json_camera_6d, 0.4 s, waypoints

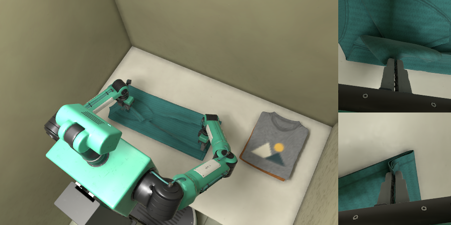R 195 205 1839, -13 77 62, -50 49 -71, 4. L -250 -31 1917, 8 51 86, 86 40 -32, 3. Base. Camera 1792, -13 -43 -89
{"right": {"position": [0.195, 0.205, 1.839], "rotation": [0.855, 0.406, -0.323, -0.502, 0.492, -0.711], "gripper": 0.004}, "left": {"position": [-0.250, -0.031, 1.917], "rotation": [0.505, -0.762, 0.405, 0.859, 0.400, -0.319], "gripper": 0.003}, "base": [0.000, 0.000, 0.000]}

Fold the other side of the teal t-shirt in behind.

{"right": {"position": [0.197, 0.203, 1.841], "rotation": [0.855, 0.406, -0.323, -0.501, 0.484, -0.718], "gripper": 0.000}, "left": {"position": [-0.234, -0.042, 1.951], "rotation": [0.508, -0.731, 0.455, 0.860, 0.401, -0.315], "gripper": 0.000}, "base": [0.000, 0.000, 0.000]}
